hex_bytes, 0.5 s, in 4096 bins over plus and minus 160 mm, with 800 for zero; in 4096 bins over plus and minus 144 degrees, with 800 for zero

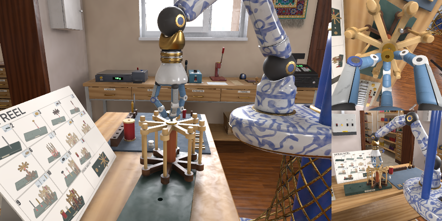R 16 198 638, 0 100 2, 96 0 -28, 15, tips 0 -18 145, 21 10 145, -4 2 144. Base. Camera 405, 0 28 96, 100 0 0

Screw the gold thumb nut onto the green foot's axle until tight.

83F8037FB800800800FFF800800800800800800800800800800800800
